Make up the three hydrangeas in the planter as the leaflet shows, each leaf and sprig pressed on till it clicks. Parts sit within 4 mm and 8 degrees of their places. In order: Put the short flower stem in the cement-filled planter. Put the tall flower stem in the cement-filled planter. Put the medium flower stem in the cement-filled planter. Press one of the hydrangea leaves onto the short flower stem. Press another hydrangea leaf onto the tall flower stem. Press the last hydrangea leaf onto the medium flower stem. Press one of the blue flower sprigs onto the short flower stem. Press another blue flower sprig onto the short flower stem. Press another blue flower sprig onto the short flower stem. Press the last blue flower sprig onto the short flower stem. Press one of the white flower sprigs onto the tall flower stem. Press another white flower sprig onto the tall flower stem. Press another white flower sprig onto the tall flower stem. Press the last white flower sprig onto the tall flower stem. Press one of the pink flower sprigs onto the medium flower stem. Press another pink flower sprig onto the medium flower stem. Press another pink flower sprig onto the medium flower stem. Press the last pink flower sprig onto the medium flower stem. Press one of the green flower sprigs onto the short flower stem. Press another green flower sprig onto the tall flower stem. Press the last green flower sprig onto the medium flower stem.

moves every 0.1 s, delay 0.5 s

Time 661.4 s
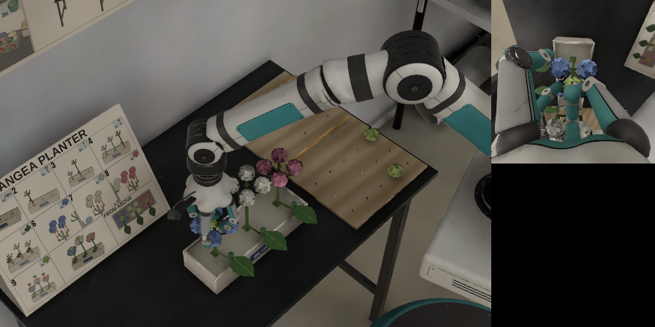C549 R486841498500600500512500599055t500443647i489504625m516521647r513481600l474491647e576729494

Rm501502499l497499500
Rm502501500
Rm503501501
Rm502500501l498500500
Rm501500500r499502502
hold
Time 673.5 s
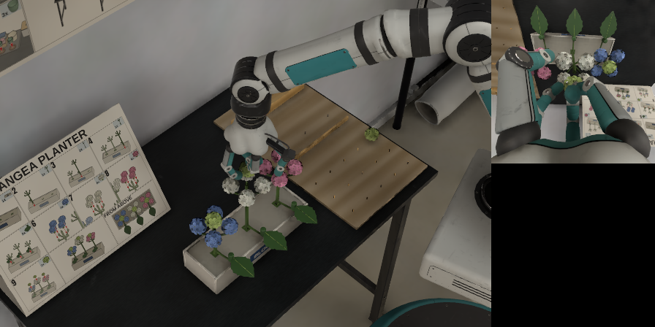C549 R508819514500600500401500512055t500443647i490504627m516523647r512483601l475492647e599712498

hold
hold
hold
R501499502
R500500504
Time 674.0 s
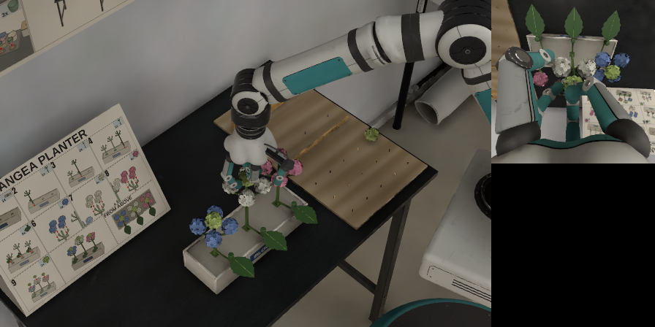C549 R508824513500600500401500512055t500443647i490504627m516523647r512483601l475492647e597713499

R500501505500500499500
R501501505
R501502504
R501504502
R501507500
R502510500m499498499
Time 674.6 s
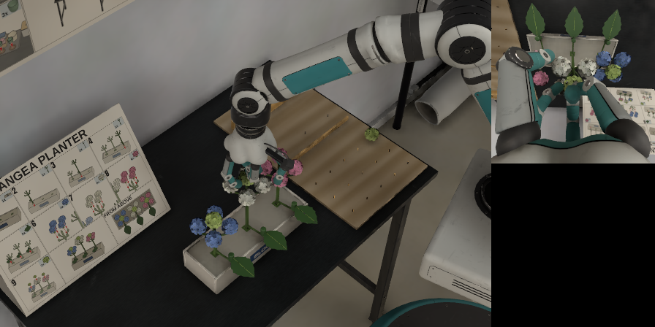C549 R508825514500600500401500512055t500443647i490504627m516523647r512483601l475492647e597714499

R502510500i500500501l504502499
Ri501500502
R502505500
R502502500
R501499501i500500501
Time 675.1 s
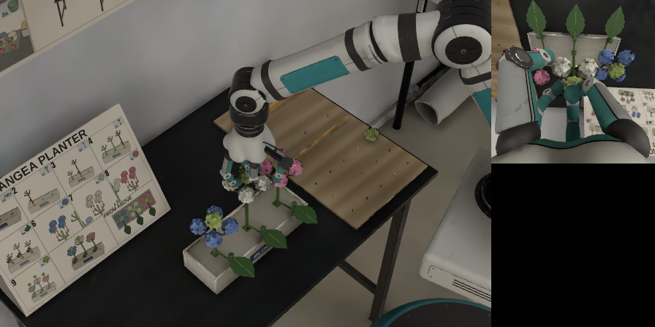C549 R507826515500600500401500512055t500443647i489504625m516523647r512483600l475493647e595714499

R500497502499500500500
R499497503
R499497503
hold
R501498501m498498499
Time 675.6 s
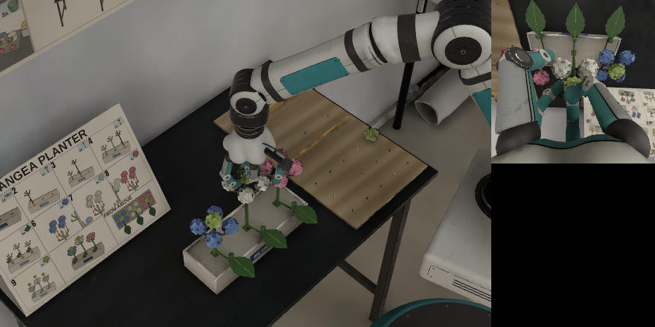C549 R507826515500600501401500512055t500443647i489504625m517523647r512483600l475492647e595714499

hold
hold
Rm499500500l497499500
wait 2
Rl497499500
Rm501501500
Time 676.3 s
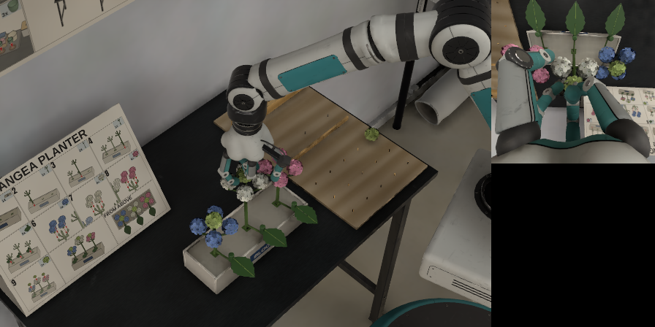C549 R506825517500600500401500513056t500443647i490504626m518523647r512483600l476492647e595715500

hold
hold
Rl500500499
Rm500501499l500500499
hold
hold
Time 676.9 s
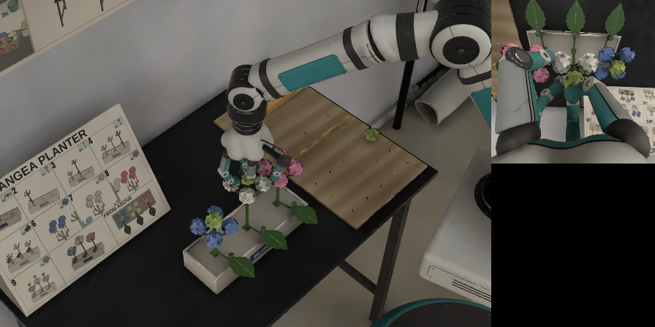C549 R506825517500600500401500512056t500443647i490504626m518524647r512483600l471491648e595715500

R502488500
R503476501
R507469506
R512471512
R521485521
R529503528
R534516531
R534521532
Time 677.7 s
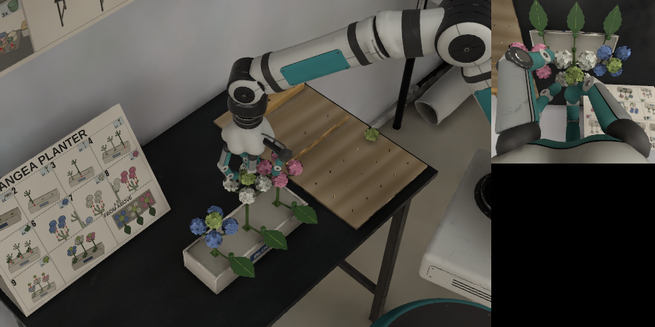C549 R507817517500600500401500512057t500443647i490504626m518525646r512483600l471491647e599712499

R535523532
R535524532
R535524532
R534523532
R534523532
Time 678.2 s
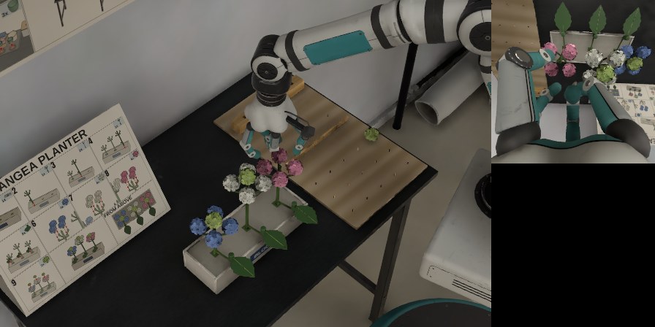C549 R522819531500600500401500512057t500443647i490504626m518525646r512483600l471491647e607709502

R535523532
R535523532
R534523532
R534523532
R535523532
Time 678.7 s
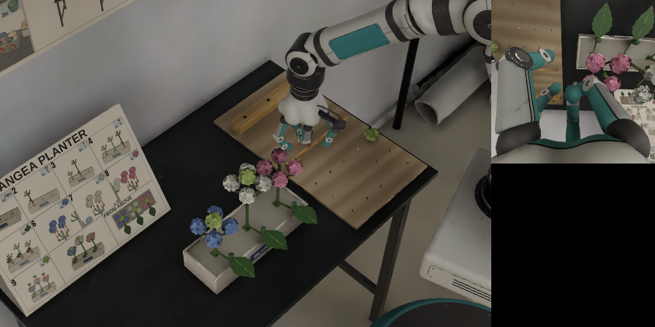C549 R538831546500600499401500512057t500443647i490504626m518525646r512483600l471491647e610708506

R535524532
R534524532
R534523532
R534523532
R534523532
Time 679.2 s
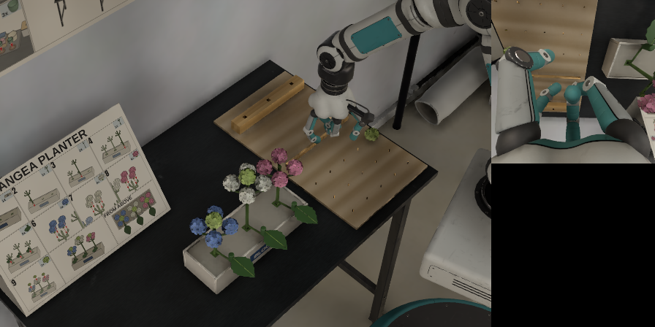C549 R556844563500600499401500512057t500443647i490504626m518525646r512483600l471491647e611710515

R534523531
R533522531
R531522528
R522521520
R513518511
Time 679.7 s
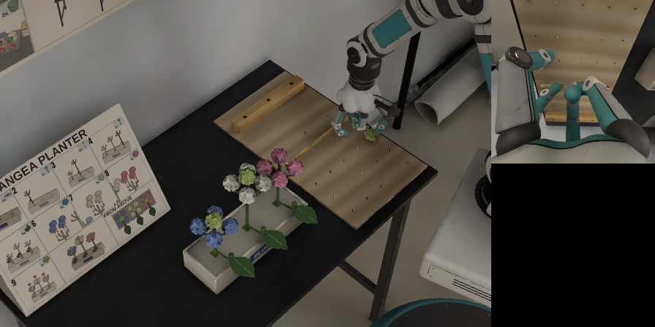C549 R575857580500600499401500512057t500443647i490504626m518525646r512483600l471491647e612715527

R505510505
hold
hold
hold
hold
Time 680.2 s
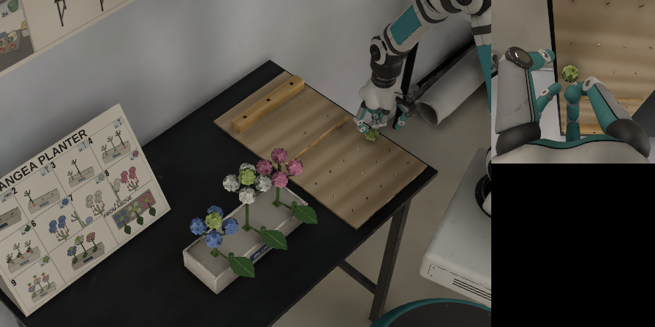C549 R590871594500600499401500512057t500443647i490504626m518525646r512483600l471491647e615723543

hold
R500500499
R500500498
hold
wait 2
R501507500
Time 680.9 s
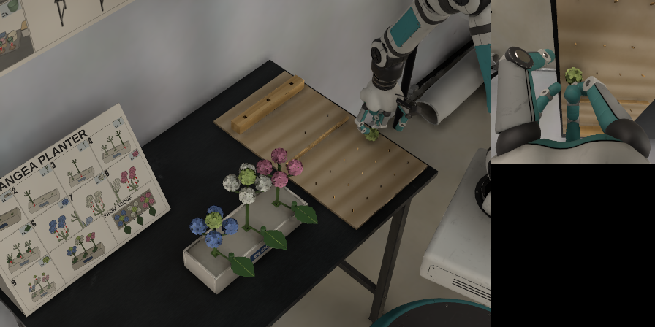C549 R590871595500600500401500513057t500443647i490504626m518525646r512483600l471491647e614724544

R501516501
R501519500
R501515500
R500508499
hold
